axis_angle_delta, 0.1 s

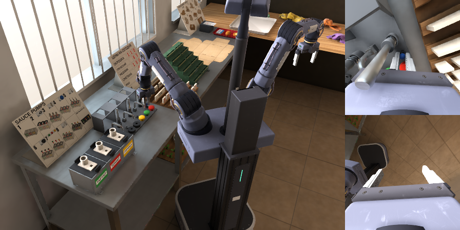R 183 -567 376, 0 0 -100, 0 -100 0, 110. L 511 320 39, 0 0 -100, 26 -97 0, 16. Base. Camera -1102 655 1232, 75 -24 -62, -30 -95 0

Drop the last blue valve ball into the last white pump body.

right position: 0.0 0.0 0.0; rotation: -0.23 -0.97 -0.03 0.1
left position: -0.7 0.4 3.8; rotation: 0.00 0.13 0.99 1.0; gripper: 0.9
base: 0.0 0.0 0.0
